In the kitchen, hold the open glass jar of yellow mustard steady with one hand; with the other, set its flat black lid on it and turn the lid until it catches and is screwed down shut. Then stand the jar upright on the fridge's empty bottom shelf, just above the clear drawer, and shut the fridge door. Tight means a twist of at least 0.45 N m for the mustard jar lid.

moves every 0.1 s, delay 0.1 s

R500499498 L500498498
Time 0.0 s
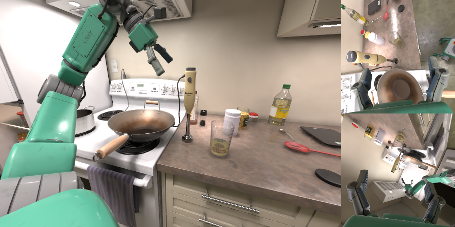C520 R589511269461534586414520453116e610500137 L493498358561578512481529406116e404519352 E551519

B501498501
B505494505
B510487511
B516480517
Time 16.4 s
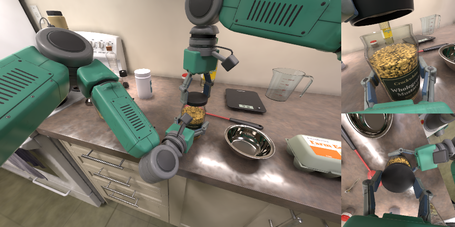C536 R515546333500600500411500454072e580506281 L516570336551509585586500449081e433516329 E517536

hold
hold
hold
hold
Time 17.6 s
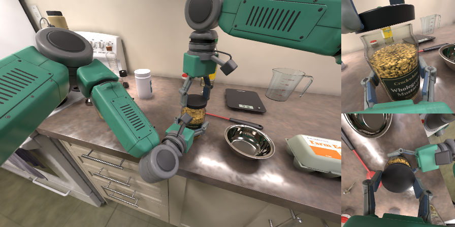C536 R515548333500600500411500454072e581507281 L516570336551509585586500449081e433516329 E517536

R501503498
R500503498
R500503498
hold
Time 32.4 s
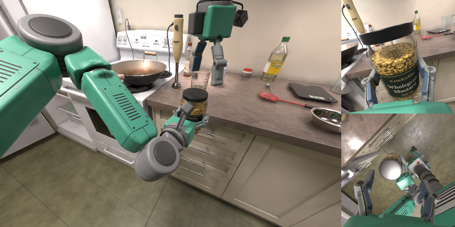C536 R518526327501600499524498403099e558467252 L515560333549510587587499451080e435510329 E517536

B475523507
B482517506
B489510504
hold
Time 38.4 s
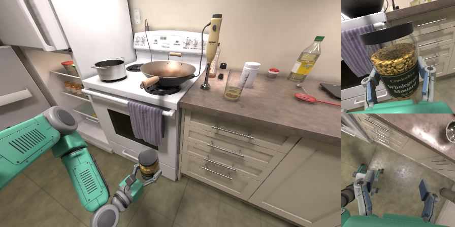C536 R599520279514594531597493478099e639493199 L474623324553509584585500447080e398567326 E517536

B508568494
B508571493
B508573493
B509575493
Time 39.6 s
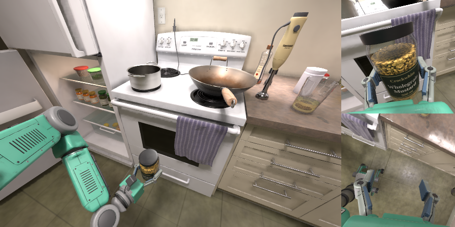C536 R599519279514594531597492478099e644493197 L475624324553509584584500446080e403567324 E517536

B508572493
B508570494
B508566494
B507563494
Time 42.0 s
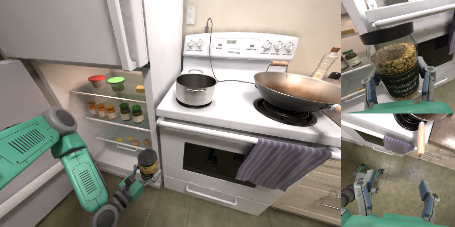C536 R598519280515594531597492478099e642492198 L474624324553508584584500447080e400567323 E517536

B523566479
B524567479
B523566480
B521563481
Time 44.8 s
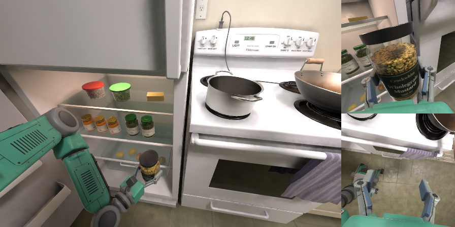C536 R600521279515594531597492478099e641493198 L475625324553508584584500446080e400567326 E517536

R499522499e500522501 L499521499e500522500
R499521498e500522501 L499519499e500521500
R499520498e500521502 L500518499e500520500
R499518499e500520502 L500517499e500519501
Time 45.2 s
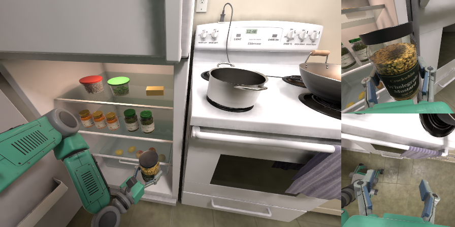C536 R600521279515594531597492478099e641493198 L475625323553508584584500446080e400567325 E517536

R499518499e500520501 L500518499e500519500
R499519499e500520501 L499518499e500519500
R500519499e500520501 L499518500e499519500
R499518499e499520501 L499517500e499519501
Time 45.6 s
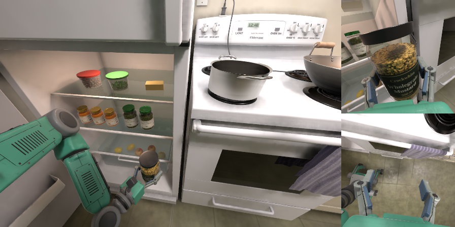C536 R600522279514594531597492478099e641493198 L475626323553508584584500446080e400568325 E517536

R499519499e499521501 L500518499e499520501
R499520498e500522501 L500519499e500521500
R499520498e500522501 L499519499e500521500
R499521499e500522501 L499520499e500521500
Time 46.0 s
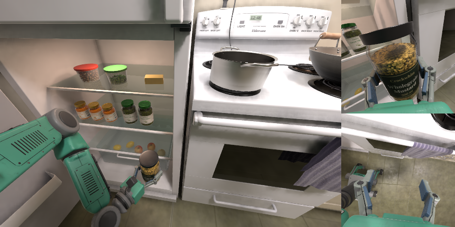C536 R600521279514594531597492478099e641493198 L475625324553508584584500446080e400567325 E517536

R499520499e500522502 L499519499e500521500
R499519499e500521502 L500518499e499520500
R500518499e500520501 L500517500e500519500
R500518499e499520501 L500517499e500519500
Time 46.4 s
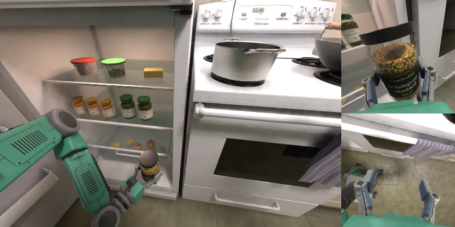C536 R600521279514594531597492478099e641493198 L475625323553508584584500446080e400567325 E517536

R499518499e499520501 L499517499e499519501
R499515499e498520502 L499514499e498518501
R499510499e499515502 L499509500e498513501
R499504499 L500503500
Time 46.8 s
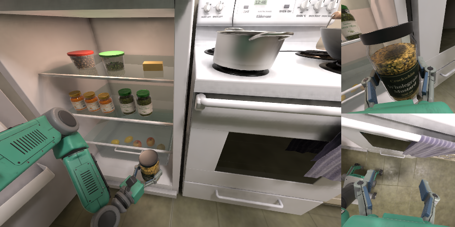C536 R600520279514594531597492478099e641493198 L475624324553508584584500446080e400567326 E517536

hold
hold
hold
hold
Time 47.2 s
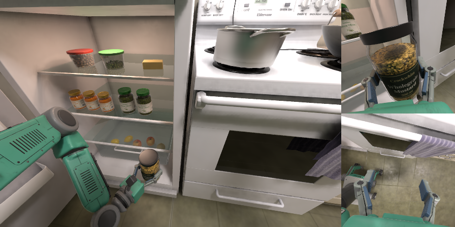C536 R600520279514594531597492478099e641494198 L475624324553508584584500446080e400567326 E517536

L495500502500498500500
L489503506500496500500
L480508513500493500500
L473513519500490500500
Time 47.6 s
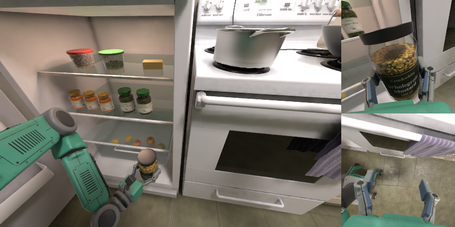C536 R600520279514594531597492478099e641494198 L473625325550509586586500450080e399568325 E517536

L465517525500487500500
L460519528500485500500
L457520530500484500500
L460519531501485500500
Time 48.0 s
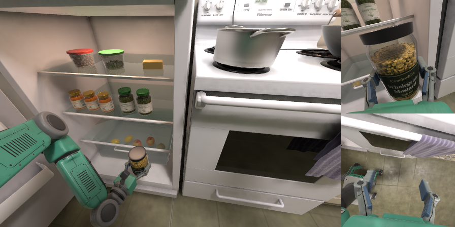C536 R600520279514594531597492478099e641494198 L458633336534509594594500466080e392570322 E517536

L467516534500487500500
L476514537500490500500
L488510542500493500500
L497508545
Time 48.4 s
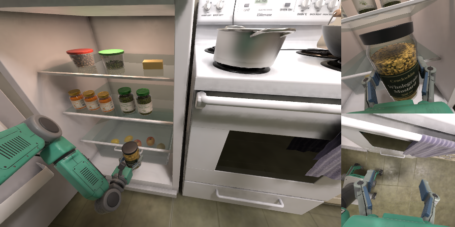C536 R600520279514594531597492478099e641494198 L446641351517508598598500483080e387571319 E517536

L504504548
L507503549500500500500
L509502549
L509502547
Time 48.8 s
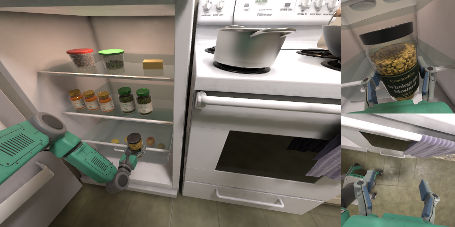C536 R600520279515594531597492478099e641494198 L448645373515508599599500485080e392570322 E517536

L509500544
L508498542
L508497540
L507497540
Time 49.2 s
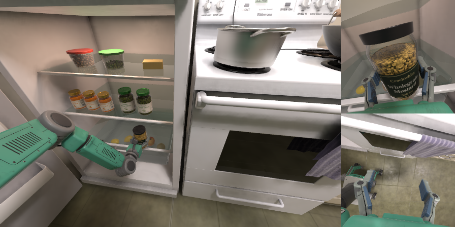C536 R600520279515594531597492478099e641494198 L450646389515508598599500485080e397570324 E517536

L507499537
L506501533
L506502525
L505502518
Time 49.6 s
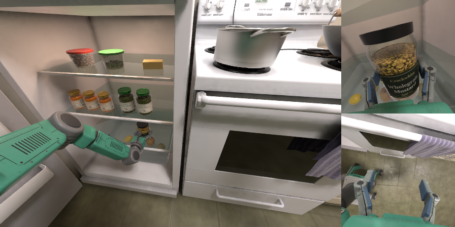C536 R600520279515594531597492478099e641494198 L452648403515509598599500485080e403572325 E517536

L504502510
L502501505
L501499502
hold
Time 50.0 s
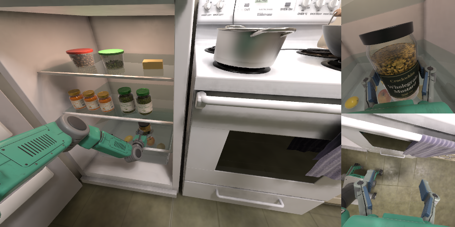C536 R600520279515594531597492478099e641494198 L453650408515509598599500485080e407574325 E517536

hold
L500496499
hold
hold
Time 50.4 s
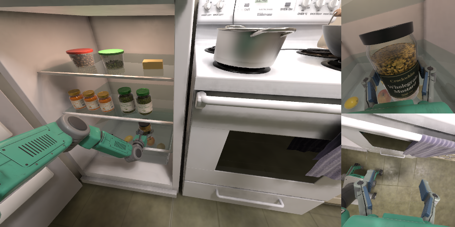C536 R600520279515594531597492478099e641494198 L453650408515509598599500485080e408574325 E517536

hold
L500495499
hold
hold
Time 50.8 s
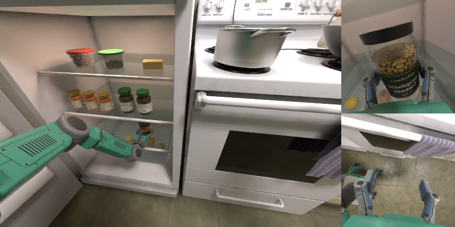C536 R600520279515594531597492478099e641494197 L453650408515509598599500485080e408574325 E517536

L500497500
hold
hold
L500498499
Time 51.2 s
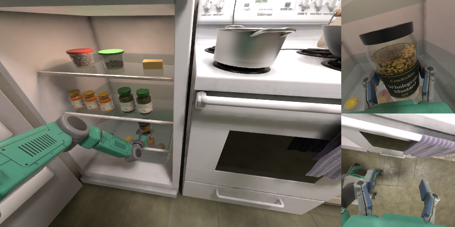C536 R600520279515594531597492478099e641494198 L453650408515509598599500485080e408574325 E517536

L500500499
L500501499
L500502499
L500502499
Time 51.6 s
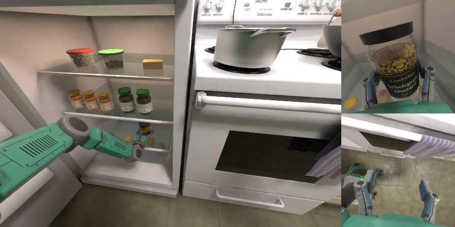C536 R600520279515594531597492478099e641494198 L453651408515509598599500485080e408575325 E517536

L500502499
L499503499
L500497499
L499497499
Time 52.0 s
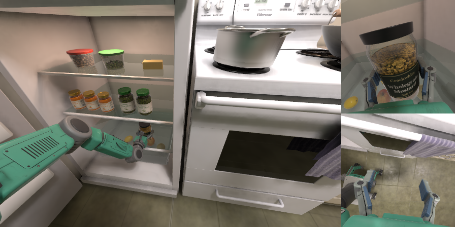C536 R600520279514594531597492478099e641494198 L453652408515508598599500485080e409576325 E517536

hold
hold
hold
hold
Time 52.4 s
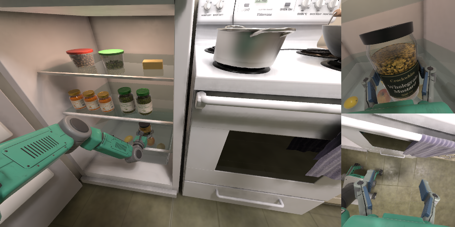C536 R600520279514594531597492478099e641494198 L453652408515508598599500484080e409576325 E517536

L499498500500500500536
hold
hold
L500498499
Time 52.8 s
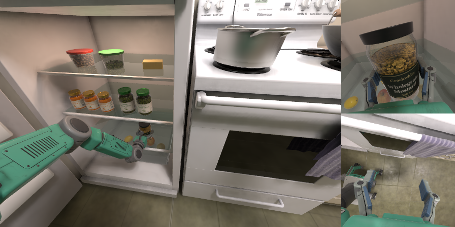C536 R600520279514594531597492478099e641494198 L453652408515508598599500485080e409576325 E517536

hold
hold
hold
L499499494
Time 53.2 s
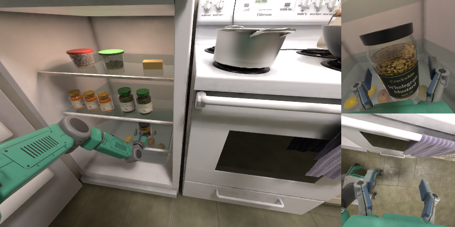C536 R600520279514594531597492478099e641494198 L453652408515508598599500485116e409576325 E517536

L498498488
L496496478
L495495470
L494494460
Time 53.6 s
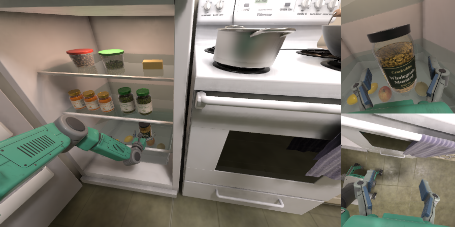C536 R600520279514594531597492478099e641494198 L452651402515509598599500485116e406575325 E517536

L493492454499500500500
L492489449496500500500
L492486448494500500500
L492482447492500501500
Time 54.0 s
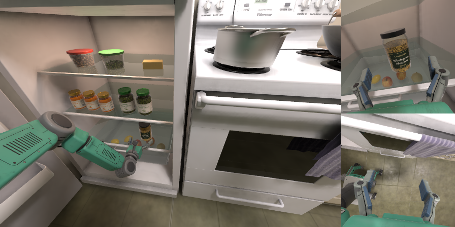C536 R600520279514594531597492478099e641494198 L449648383515513598599500485116e397571324 E517536

L492480447491500501500
L491478445490500502500
L491479446490500502500
L492480451491500501500
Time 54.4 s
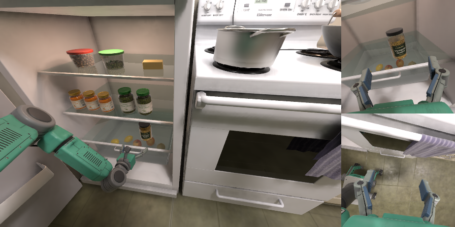C536 R600520279514594531597492478099e641494198 L446640361515526595599500485116e385563321 E517536

L494483457492500501500
L495487468494500501500
L497491479496500501500
L498495490
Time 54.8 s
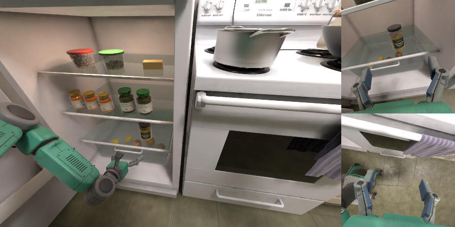C536 R600520279514594531597492478099e641494198 L443634345514536592599500485116e377558318 E517536

hold
hold
hold
hold
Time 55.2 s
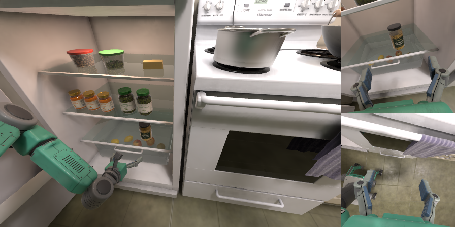C536 R600520279514594531597492478099e641494198 L443634344514537592599500485116e376558317 E517536

hold
L501500500
hold
hold
